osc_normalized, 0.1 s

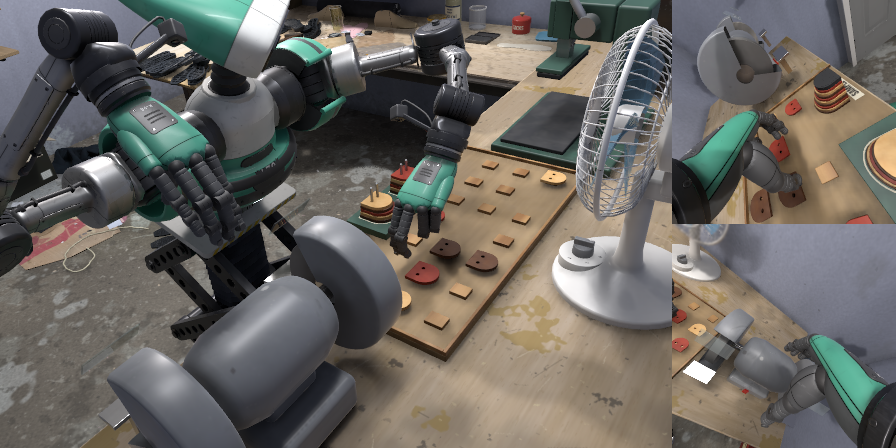R 421 -348 290, -1 0 -100, 100 0 -1, 96, tips 15 -12 123, 21 106 124, 4 106 125, -13 107 122, -28 104 102. L 496 -10 63, -1 -1 -100, 0 100 -1, 66, tips 15 -6 124, 24 -87 126, 6 -87 126, -10 -40 66, -21 -39 60. Base. Camera 919 -663 637, -56 61 -57, 78 62 -11

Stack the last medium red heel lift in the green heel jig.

[0.000, 0.000, 0.000, 0.000, 0.000, 0.000, -1.00, 0.000, 0.000, 0.000, 0.000, 0.000, 0.000, 0.000, 0.000, 0.000, 0.000, 0.000, 0.000, 0.000, 0.000, 0.000, 0.040, -0.048, -0.011, 0.000, 0.000, 0.000, -0.39, 0.000, 0.000, 0.000, 0.000, 0.000, 0.000, 0.000, 0.000, 0.000, 0.000, 0.000, 0.000, 0.000, 0.000, 0.000, 0.000, 0.000, 0.000]
